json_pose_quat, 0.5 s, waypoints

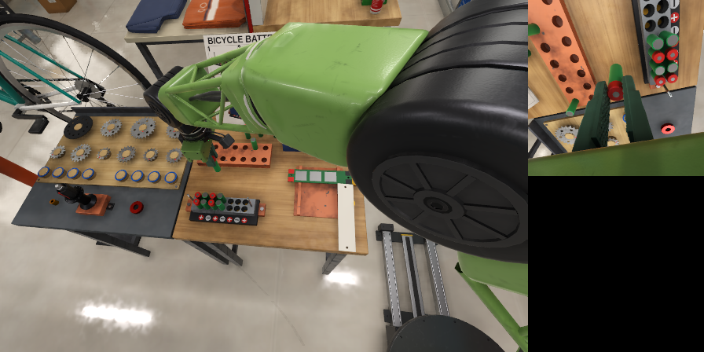R 1002 126 155, 0 0 -100, -64 77 0, 17. Camera 595 225 727, 41 -25 -88, -69 -71 -12
{"arm": {"position": [1.002, 0.126, 0.155], "rotation": [0.002, -0.340, 0.940, -0.002], "gripper": 0.017}}

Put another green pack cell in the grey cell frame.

{"arm": {"position": [0.919, 0.173, 0.128], "rotation": [0.000, -0.339, 0.941, 0.000], "gripper": 0.010}}
